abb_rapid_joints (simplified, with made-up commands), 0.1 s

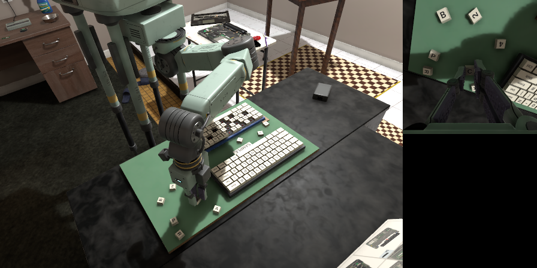R joints 0 109 90 80 71 93 94, 659 -384 55, 0 0 -100, -10 100 0, 15. Torso joints 590. Base. Camera 949 -620 635, -51 51 -69, 77 63 -10
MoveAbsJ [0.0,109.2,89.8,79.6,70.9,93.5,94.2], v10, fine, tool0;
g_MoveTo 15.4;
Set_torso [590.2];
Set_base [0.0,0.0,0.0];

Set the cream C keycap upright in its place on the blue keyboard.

MoveAbsJ [-3.1,111.8,88.2,82.1,68.4,94.4,85.6], v200, fine, tool0;
g_MoveTo 10.8;
Set_base [0.1,0.0,0.0];
